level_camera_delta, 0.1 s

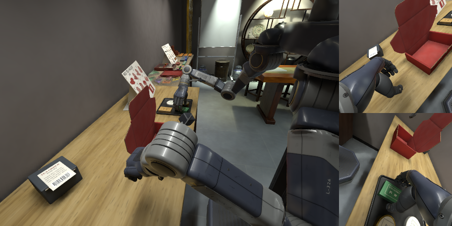R 70 477 919, 0 100 0, -46 0 -89, 70, tips 15 5 124, 21 90 126, 4 89 126, -13 90 121, -27 91 109. L -62 365 300, 13 97 22, 84 0 -54, 38, tips 15 -20 124, 21 -73 125, 4 -74 126, -13 -74 122, -27 -76 109. Base. Camera 1317, -2 49 87, 100 4 0

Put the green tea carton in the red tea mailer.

R500515500500500500501t500500500i500500500m500500500r500500500l500500500 L500500500t500500500i500500500m500500499r500501500l500500500 B500500500
